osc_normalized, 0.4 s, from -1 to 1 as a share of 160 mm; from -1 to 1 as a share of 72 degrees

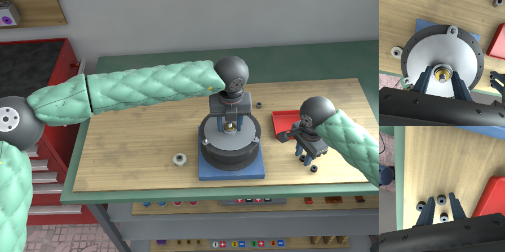R 613 -554 28, 0 0 -100, 95 32 -1, 31. L 674 -333 152, 0 0 -100, -11 -99 0, 43. Camera 57 -214 930, 64 0 -77, -10 -99 -8

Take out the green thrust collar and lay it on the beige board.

[0.000, 0.000, 0.000, 0.000, 0.000, 0.000, 0.43, 0.000, -0.001, 0.042, 0.000, 0.000, 0.000, 0.39]
